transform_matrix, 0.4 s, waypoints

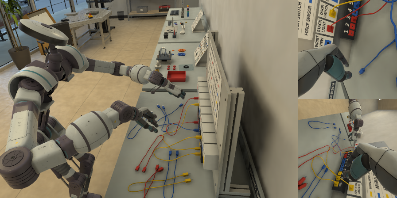R 686 -203 1081, 64 4 -77, 1 100 6, 8, tips 21 38 153, 23 79 155, 8 54 93. L 803 362 939, 36 53 -77, -87 49 -6, 9, tips 21 -37 154, 24 -79 155, 8 -54 93. Base. Camera 837 -1181 1830, -15 85 -50, 99 14 -6
right matrix: -0.766 0.009 0.643 0.686 0.043 0.998 0.036 -0.203 -0.641 0.055 -0.765 1.081; gripper: 0.008; thumb: 0.021 0.038 0.153; index: 0.023 0.079 0.155; middle: 0.008 0.054 0.093
left matrix: -0.350 -0.867 0.356 0.803 -0.690 0.495 0.529 0.362 -0.634 -0.060 -0.771 0.939; gripper: 0.009; thumb: 0.021 -0.037 0.154; index: 0.024 -0.079 0.155; middle: 0.008 -0.054 0.093
base: 0.000 0.000 0.000

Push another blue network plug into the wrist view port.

right matrix: -0.766 0.010 0.643 0.686 0.043 0.998 0.036 -0.203 -0.641 0.055 -0.765 1.081; gripper: 0.009; thumb: 0.021 0.038 0.154
left matrix: -0.325 -0.881 0.343 0.801 -0.696 0.468 0.544 0.373 -0.640 -0.062 -0.766 0.922
